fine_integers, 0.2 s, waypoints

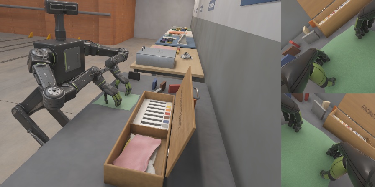R 415 -53 816, 1 10 -99, 99 15 3, 57, tips 15 11 124, 21 81 126, 4 84 125, -13 82 121, -28 83 109. L 405 113 815, 2 -10 -99, -100 2 -2, 59, tips 14 -8 124, 21 -80 125, 4 -85 125, -13 -80 122, -28 -82 109. Base. Camera 896 -1042 1357, -27 88 -39, 94 32 7
41465,-5325,81551,-20022,-23409,-1301,5689,1461,1061,12422,2051,8061,12565,388,8437,12534,-1267,8179,12148,-2777,8332,10946,40495,11293,81517,21565,-22036,1330,5919,1428,-847,12406,2095,-7983,12502,392,-8549,12516,-1253,-7997,12180,-2786,-8188,10934,0,0,0

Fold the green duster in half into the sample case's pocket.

41789,-5299,81178,-20077,-23412,-1344,3240,1609,3039,12165,2054,7421,12457,389,7779,12424,-1267,7779,12148,-2776,7984,10947,40840,11398,81104,21631,-22019,1359,3311,1627,-2928,12254,2094,-7330,12502,395,-8002,12513,-1253,-7755,12180,-2784,-7987,10935,15,-17,-2
